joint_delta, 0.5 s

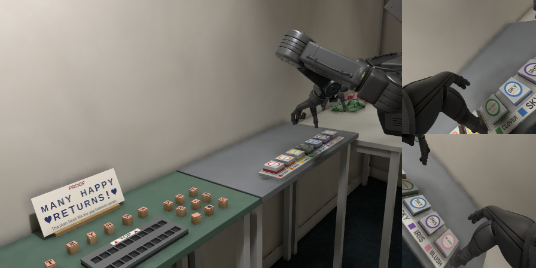R joints 121 80 -123 140 61 -61 57, 418 -246 152, 0 0 -100, 98 20 0, 80, tips 12 -7 104, 20 85 106, 5 85 105, -8 33 56, -18 33 50. L joints 118 17 -119 126 61 -69 114, 431 0 137, 1 0 -100, -100 6 -1, 81, tips 12 8 104, 20 -86 105, 5 -86 105, -8 -34 55, -18 -32 50. Torso joints 711. Base. Camera -230 1364 555, 64 -71 -29, -75 -66 -5

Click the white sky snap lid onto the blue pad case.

R499500499500498501500500t500500500i500500500m500500500r500500500l499500499 L573813403632444580285499t500499500i499500500m500500500r500500500l500500499 B500500500
